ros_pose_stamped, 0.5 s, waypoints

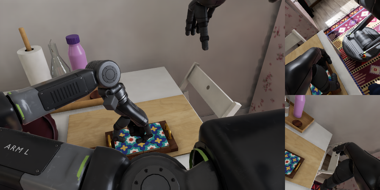R 437 22 409, 0 0 -100, 100 0 0, 96, tips 15 -12 123, 21 106 124, 4 106 125, -13 107 122, -28 104 102. L 321 246 160, -15 29 -95, 0 96 29, 17, tips 17 -24 106, 17 -70 107, 7 -44 74, -10 -40 66, -22 -39 59. Base. Camera -105 247 621, 82 -9 -57, -15 -99 -6
right_pose: {position: {x: 0.4365, y: 0.0220, z: 0.4089}, orientation: {x: 0.707, y: 0.707, z: -0.002, w: 0.001}}
right_gripper: {position: 0.0960}
right_thumb: {thumb_x: 0.0149, thumb_y: -0.0121, thumb_z: 0.1231}
right_index: {index_x: 0.0211, index_y: 0.1056, index_z: 0.1242}
right_middle: {middle_x: 0.0040, middle_y: 0.1063, middle_z: 0.1253}
right_ring: {ring_x: -0.0125, ring_y: 0.1067, ring_z: 0.1216}
right_little: {little_x: -0.0281, little_y: 0.1044, little_z: 0.1022}
left_pose: {position: {x: 0.3206, y: 0.2457, z: 0.1601}, orientation: {x: 0.013, y: -0.986, z: -0.148, w: 0.072}}
left_gripper: {position: 0.0173}
left_thumb: {thumb_x: 0.0172, thumb_y: -0.0244, thumb_z: 0.1061}
left_index: {index_x: 0.0174, index_y: -0.0697, index_z: 0.1074}
left_middle: {middle_x: 0.0066, middle_y: -0.0436, middle_z: 0.0737}
left_ring: {ring_x: -0.0099, ring_y: -0.0401, ring_z: 0.0659}
left_little: {little_x: -0.0215, little_y: -0.0388, little_z: 0.0594}
base: {forward: 0.0000, left: 0.0000, turn_left: 0.000}

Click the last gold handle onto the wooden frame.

right_pose: {position: {x: 0.4365, y: 0.0221, z: 0.4089}, orientation: {x: 0.707, y: 0.707, z: -0.001, w: 0.001}}
left_pose: {position: {x: 0.3177, y: 0.2441, z: 0.1603}, orientation: {x: 0.013, y: -0.986, z: -0.146, w: 0.074}}
left_gripper: {position: 0.0176}
left_thumb: {thumb_x: 0.0173, thumb_y: -0.0242, thumb_z: 0.1066}
left_index: {index_x: 0.0174, index_y: -0.0698, index_z: 0.1073}
left_middle: {middle_x: 0.0066, middle_y: -0.0436, middle_z: 0.0738}
left_ring: {ring_x: -0.0100, ring_y: -0.0402, ring_z: 0.0658}
left_little: {little_x: -0.0210, little_y: -0.0391, little_z: 0.0595}
